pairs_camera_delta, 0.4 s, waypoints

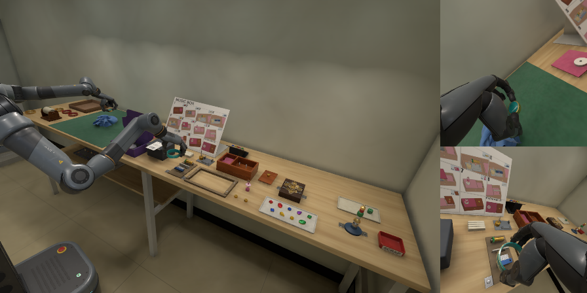R -234 27 1118, -12 79 60, 95 -8 30, 62, tips 17 7 124, 27 84 125, 6 86 125, -15 79 121. L -756 -244 1523, -3 89 45, -59 35 -73, 12, tips 17 -26 108, 26 -64 109, 6 -45 64, -13 -42 57. Base. Camera 670, 7 -89 -45

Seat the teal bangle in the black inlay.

R: position x=+4 y=+3 z=+2 rotation rx=-0.1 ry=+0.1 rz=+0.2 grip=-15 thumb thumb_x=+1 thumb_y=+12 thumb_z=+0 index index_x=-1 index_y=-7 index_z=+0 middle middle_x=+0 middle_y=-5 middle_z=+0 ring ring_x=+0 ring_y=+0 ring_z=+0 | L: position x=+5 y=+1 z=+2 rotation rx=+0.1 ry=-0.5 rz=-0.2 grip=-12 thumb thumb_x=+1 thumb_y=-5 thumb_z=-2 index index_x=-1 index_y=+6 index_z=-3 middle middle_x=+0 middle_y=+0 middle_z=+0 ring ring_x=+0 ring_y=+0 ring_z=+0 | base forward=-8 left=+0 turn_left=+0.6
